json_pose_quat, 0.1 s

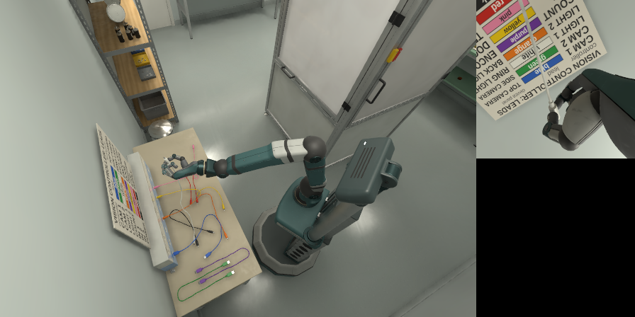R 607 369 532, 97 0 23, 2 100 -8, 2, tips 18 34 106, 18 57 109, 7 45 62. Base. Camera 97 591 1283, 30 -45 -84, -82 -57 1
{"arm": {"position": [0.607, 0.369, 0.532], "rotation": [0.782, -0.025, 0.621, -0.033], "gripper": 0.002, "thumb": [0.018, 0.034, 0.106], "index": [0.018, 0.057, 0.109], "middle": [0.007, 0.045, 0.062]}, "base": [0.000, 0.000, 0.000]}

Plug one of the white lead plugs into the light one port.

{"arm": {"position": [0.595, 0.373, 0.579], "rotation": [0.794, -0.030, 0.606, -0.033], "gripper": 0.000, "thumb": [0.018, 0.039, 0.104], "index": [0.019, 0.051, 0.105]}}
